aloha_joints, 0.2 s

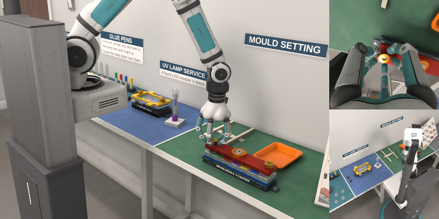R joints 40 33 119 0 28 85, 403 -290 88, 0 0 -100, -58 -82 0, 38, tips 0 -27 146, 25 -9 146, 17 21 146, -15 23 146, -25 -8 146. Torso joints 737. Base. Camera -470 -944 633, 64 67 -37, 72 -69 1
[0.703, 0.575, 2.079, -0.002, 0.488, 1.483, 0.24, 0.000, -0.027, 0.146, 0.025, -0.009, 0.146, 0.017, 0.021, 0.146, -0.015, 0.023, 0.146, -0.025, -0.008, 0.146, 0.737, 0.000, 0.000, 0.000]

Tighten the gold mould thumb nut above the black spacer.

[0.703, 0.572, 2.080, -0.002, 0.491, 1.484, 0.27, 0.000, -0.029, 0.146, 0.028, -0.010, 0.146, 0.017, 0.024, 0.147, -0.017, 0.024, 0.147, -0.028, -0.009, 0.147, 0.737, 0.000, 0.000, 0.000]
